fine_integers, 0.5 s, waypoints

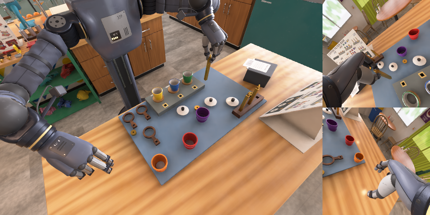R 611 -360 194, -1 0 -100, 87 50 0, 71, tips 15 4 124, 24 90 126, 6 90 125, -10 40 66, -21 39 60. L 532 198 215, 1 0 -100, -100 5 -1, 0, tips 14 -37 124, 17 -57 126, 7 -45 63, -11 -43 56, -22 -42 51. Base. Camera 860 -269 589, -54 32 -78, 61 78 -10
61123,-36028,19417,-15677,-27147,-8,7119,1462,371,12441,2396,9009,12583,606,8972,12528,-984,3983,6617,-2146,3870,5982,53229,19792,21494,-21581,22689,-129,0,1409,-3688,12382,1669,-5723,12559,658,-4504,6272,-1056,-4318,5583,-2193,-4209,5102,0,0,0

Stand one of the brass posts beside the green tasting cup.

61119,-36055,19358,-15683,-27151,-1,7146,1504,293,12425,2391,9026,12571,602,8954,12526,-988,3976,6608,-2125,3865,5986,49192,17042,17168,-21623,22766,-40,38,1946,-6395,11174,2119,-2926,11154,646,-4449,6307,-1077,-4335,5541,-2148,-4210,5109,19,1,2
